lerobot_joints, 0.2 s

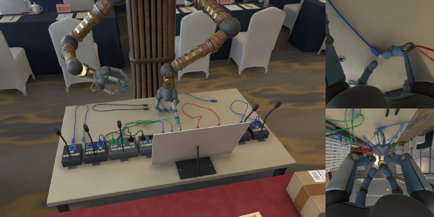R joints 94 51 -97 109 112 -75 -114, 533 -260 224, 9 90 -43, -59 39 70, 37, tips 0 -28 179, 29 0 179, 0 29 179, -29 0 179. L joints 18 80 -122 101 71 -61 15, 547 -12 15, 0 0 -100, -26 97 0, 23, tips 0 22 163, 146 0 157, 0 -22 163, -145 0 158. Torso joints 384. Base. Camera 1774 -275 965, -79 15 -60, 19 98 0
{"right_j1.pos": 94.4, "right_j2.pos": 50.5, "right_j3.pos": -96.8, "right_j4.pos": 109.2, "right_j5.pos": 111.8, "right_j6.pos": -74.7, "right_j7.pos": -113.5, "right_grip.pos": 19, "right_thumb_x.pos": 0.0, "right_thumb_y.pos": -28.2, "right_thumb_z.pos": 178.8, "right_index_x.pos": 28.6, "right_index_y.pos": 0.1, "right_index_z.pos": 178.5, "right_middle_x.pos": 0.4, "right_middle_y.pos": 28.6, "right_middle_z.pos": 178.9, "right_ring_x.pos": -28.5, "right_ring_y.pos": 0.2, "right_ring_z.pos": 178.6, "left_j1.pos": 18.5, "left_j2.pos": 79.6, "left_j3.pos": -122.1, "left_j4.pos": 100.9, "left_j5.pos": 71.4, "left_j6.pos": -61.2, "left_j7.pos": 15.4, "left_grip.pos": 12, "left_thumb_x.pos": 0.0, "left_thumb_y.pos": 21.6, "left_thumb_z.pos": 162.9, "left_index_x.pos": 145.7, "left_index_y.pos": 0.0, "left_index_z.pos": 157.3, "left_middle_x.pos": 0.2, "left_middle_y.pos": -21.5, "left_middle_z.pos": 162.8, "left_ring_x.pos": -145.5, "left_ring_y.pos": 0.1, "left_ring_z.pos": 157.7, "t1.pos": 384.1, "forward.pos": 0.0, "left.pos": 0.0, "turn_left.pos": 0.0}

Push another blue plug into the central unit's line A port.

{"right_j1.pos": 94.4, "right_j2.pos": 50.5, "right_j3.pos": -96.8, "right_j4.pos": 109.1, "right_j5.pos": 111.8, "right_j6.pos": -74.7, "right_j7.pos": -113.6, "right_grip.pos": 19, "right_thumb_x.pos": 0.0, "right_thumb_y.pos": -29.0, "right_thumb_z.pos": 178.1, "right_index_x.pos": 29.1, "right_index_y.pos": 0.1, "right_index_z.pos": 178.2, "right_middle_x.pos": 0.4, "right_middle_y.pos": 28.9, "right_middle_z.pos": 179.0, "right_ring_x.pos": -28.0, "right_ring_y.pos": 0.3, "right_ring_z.pos": 178.6, "left_j1.pos": 18.3, "left_j2.pos": 78.1, "left_j3.pos": -122.8, "left_j4.pos": 99.8, "left_j5.pos": 69.9, "left_j6.pos": -60.6, "left_j7.pos": 16.0, "left_grip.pos": 12, "left_thumb_x.pos": 0.0, "left_thumb_y.pos": 21.6, "left_thumb_z.pos": 162.8, "left_index_x.pos": 146.0, "left_index_y.pos": 0.0, "left_index_z.pos": 157.0, "left_middle_x.pos": 0.2, "left_middle_y.pos": -21.6, "left_middle_z.pos": 162.8, "left_ring_x.pos": -145.7, "left_ring_y.pos": 0.2, "left_ring_z.pos": 157.5, "t1.pos": 384.1, "forward.pos": 0.0, "left.pos": -0.1, "turn_left.pos": 0.0}
